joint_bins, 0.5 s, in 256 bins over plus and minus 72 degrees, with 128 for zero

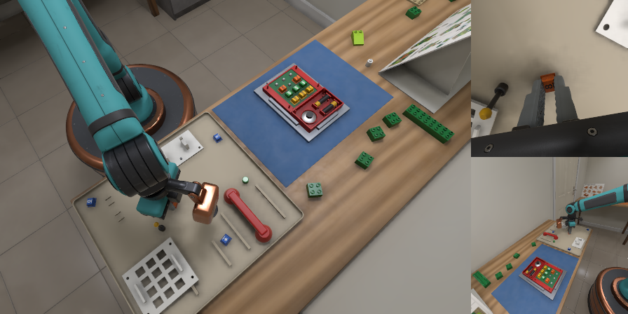R joints 23 2 112 0 66 -46, 603 -234 25, 0 0 -100, -39 92 0, 14. Camera 846 -274 646, -27 33 -91, 81 59 -3

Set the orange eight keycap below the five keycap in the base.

116 123 124 128 137 125 0
